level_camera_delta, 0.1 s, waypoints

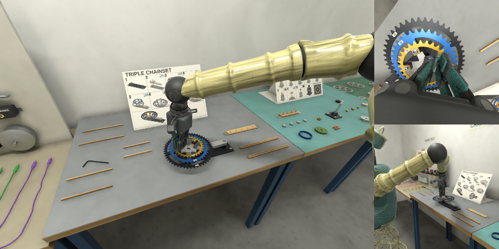R -28 449 483, 0 100 0, -81 0 59, 8. Base. Camera 1384, 0 59 81, 100 0 0

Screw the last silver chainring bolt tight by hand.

R502502496500554499492 B500500499
